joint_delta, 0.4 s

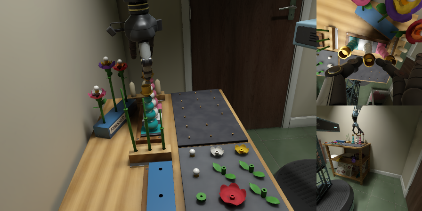R joints -43 68 71 79 114 -79 -55, 230 775 1005, 5 -1 -100, 99 -16 5, 36, tips 0 -30 176, 30 124 157, 0 29 178, -30 125 157. Torso joints 554. Base. Camera -502 951 1252, 86 -24 -46, -31 -94 -10

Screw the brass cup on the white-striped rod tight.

R500498499501502500508482t500510500i500499500m500490500r500500500 B500500500
